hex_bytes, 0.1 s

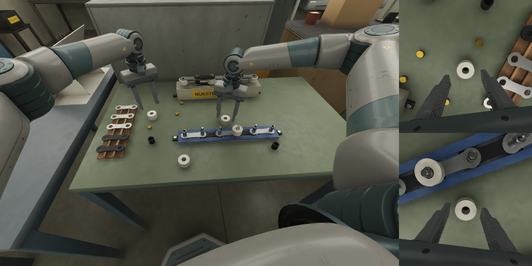R 125 498 536, 0 100 -1, -91 0 41, 62. L -235 448 570, 0 100 0, -81 0 -59, 63. Camera 533, 0 75 66, 100 0 0

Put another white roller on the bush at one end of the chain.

7FB7FE80680080080083880080080080080080082C
